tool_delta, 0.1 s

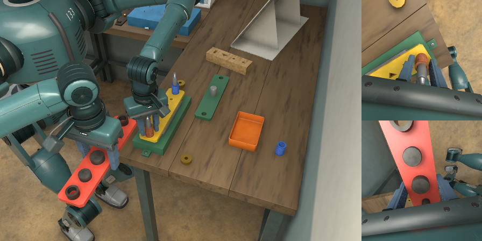R -181 556 445, -1 100 2, -93 -1 36, 58. L -103 687 659, -1 100 0, -91 -1 -41, 31. Base. Camera 765, -1 70 71, 100 2 0

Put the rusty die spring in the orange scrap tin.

R499501496500500500488 L499500499500500500485 B500500500
